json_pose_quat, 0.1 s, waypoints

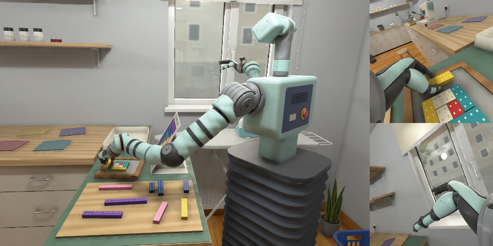R 515 -227 499, 74 64 -19, 66 -65 38, 81, tips 13 -10 103, 18 89 104, 3 90 105. L 560 509 42, 38 -33 -86, -66 -76 0, 9, tips 13 -24 105, 13 -54 105, 5 -38 53. Base. Camera -496 944 551, 72 -64 -27, -66 -76 2
{"right": {"position": [0.515, -0.227, 0.499], "rotation": [0.099, -0.657, -0.408, -0.627], "gripper": 0.081, "thumb": [0.013, -0.010, 0.103], "index": [0.018, 0.089, 0.104], "middle": [0.003, 0.090, 0.105]}, "left": {"position": [0.560, 0.509, 0.042], "rotation": [0.092, 0.905, -0.338, 0.244], "gripper": 0.009, "thumb": [0.013, -0.024, 0.105], "index": [0.013, -0.054, 0.105], "middle": [0.005, -0.038, 0.053]}, "base": [0.000, 0.000, 0.000]}

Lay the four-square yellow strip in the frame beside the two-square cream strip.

{"right": {"rotation": [0.098, -0.656, -0.407, -0.628]}, "left": {"position": [0.560, 0.508, 0.035], "rotation": [0.090, 0.906, -0.336, 0.242], "gripper": 0.010, "thumb": [0.013, -0.023, 0.105]}}
